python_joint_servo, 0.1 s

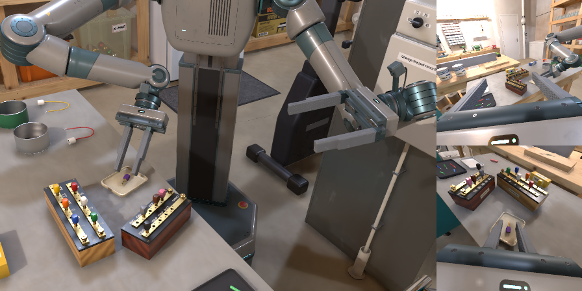R joints 80 27 -116 132 -163 101 120, 567 -119 38, 77 -9 -63, -11 -99 0, 37. L joints 33 38 5 96 -74 82 -44, 647 291 280, 35 -92 -18, -93 -36 2, 128. Torso joints 737. Camera 1404 175 710, -83 -6 -56, -13 99 8
right.servo_j([1.393, 0.463, -2.030, 2.311, -2.837, 1.761, 2.099])
right.gripper.move(0.037)
left.servo_j([0.580, 0.659, 0.093, 1.674, -1.286, 1.433, -0.777])
left.gripper.move(0.128)
torso.move(0.737)

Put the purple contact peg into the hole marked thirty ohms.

right.servo_j([1.390, 0.457, -2.070, 2.294, -2.869, 1.737, 2.124])
right.gripper.move(0.034)
